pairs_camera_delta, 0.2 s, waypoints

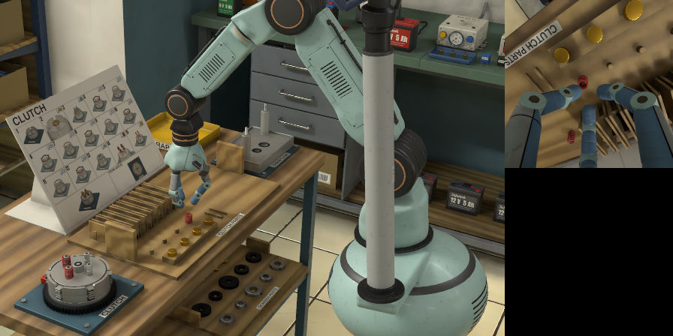R -157 73 1971, -3 89 45, -100 -2 -4, 23, tips 0 -19 147, 17 10 146, -17 10 147. Base. Camera 1049, 3 -89 -46

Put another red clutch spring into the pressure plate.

position x=+6 y=+10 z=+15 rotation rx=+0.4 ry=+2.9 rz=+1.0 thumb thumb_x=+0 thumb_y=+0 thumb_z=+0 index index_x=+0 index_y=+0 index_z=+0 middle middle_x=+0 middle_y=-1 middle_z=+0 | base forward=+0 left=+0 turn_left=+0.0
